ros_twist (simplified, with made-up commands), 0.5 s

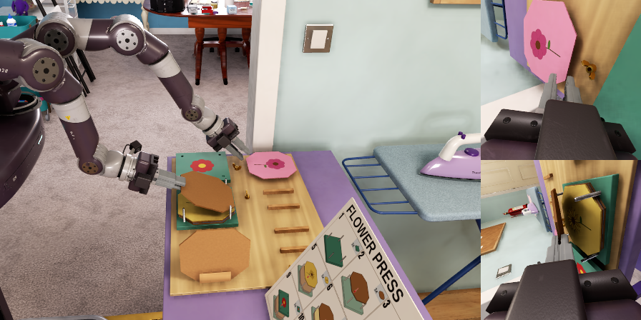R 488 35 100, 93 2 -38, -38 -1 -93, 3. L 679 263 47, 69 3 -72, -72 -3 -69, 17. Base. Camera 539 -850 739, 10 84 -54, 99 -10 4

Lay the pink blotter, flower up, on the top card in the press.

right_twist: {linear: {x: -0.013, y: 0.000, z: -0.071}, angular: {x: 0.00, y: 0.00, z: 0.00}}
right_gripper: {position: 0.000}
left_twist: {linear: {x: 0.021, y: -0.011, z: -0.033}, angular: {x: 0.00, y: 0.00, z: 0.00}}
left_gripper: {position: 0.017}
cmd_vel: {linear: {x: 0.000, y: 0.000}, angular: {z: 0.000}}
